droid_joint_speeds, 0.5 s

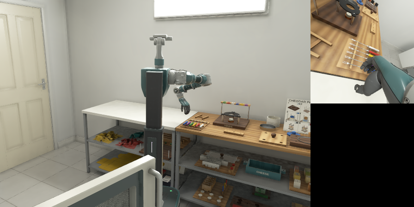R joints 82 36 -109 99 -102 95 10, 471 -167 904, 16 10 -98, -51 -84 -17, 51, tips 15 14 125, 21 80 126, 4 80 126, -12 80 122, -28 81 109. Torso joints 787. Base. Camera -1766 -439 1523, 94 24 -23, 25 -97 1

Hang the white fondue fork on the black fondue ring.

[0.00, 0.02, 0.00, 0.02, 0.00, 0.00, 0.00, 0.47, 0.000, 0.000, 0.000, 0.000, 0.000, 0.000, 0.000, 0.000, 0.000, 0.000, 0.000, 0.000, 0.000, 0.000, 0.000, 0.000, -0.055, -0.072, 0.066]
